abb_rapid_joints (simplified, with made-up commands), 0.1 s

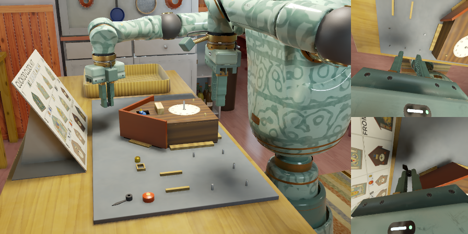R joints 96 6 -84 51 -133 112 69, 618 -69 104, 1 0 -100, -88 -48 -1, 12. L joints 119 60 -94 132 144 -115 -75, 366 235 198, 1 0 -100, -7 -100 0, 33. Torso joints 296. Base. Camera 641 1027 475, -20 -91 -36, -98 21 -1
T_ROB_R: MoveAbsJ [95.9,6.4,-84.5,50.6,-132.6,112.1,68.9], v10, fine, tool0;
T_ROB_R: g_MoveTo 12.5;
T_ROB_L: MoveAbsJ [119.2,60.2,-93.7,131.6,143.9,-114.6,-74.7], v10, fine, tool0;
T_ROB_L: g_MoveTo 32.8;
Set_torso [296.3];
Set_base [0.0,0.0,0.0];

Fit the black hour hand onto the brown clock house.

T_ROB_R: MoveAbsJ [97.5,9.2,-85.4,59.3,-131.0,114.0,64.1], v400, fine, tool0;
T_ROB_R: g_MoveTo 0.0;
